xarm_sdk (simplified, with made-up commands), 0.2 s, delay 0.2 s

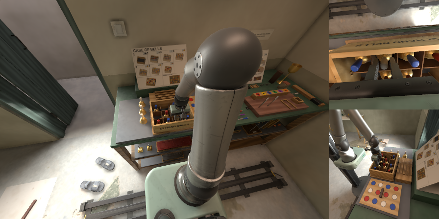R 396 -28 104, 0 0 -100, 0 100 0, 26. Camera 7 136 703, 62 -12 -77, -18 -98 0
arm.set_servo_cartesian([395.7, -28.2, 104.3, -180.0, -0.2, -180.0])
arm.set_gripper_position(199)

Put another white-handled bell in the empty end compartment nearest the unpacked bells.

arm.set_servo_cartesian([397.9, -21.4, 151.7, -179.9, -0.2, -180.0])
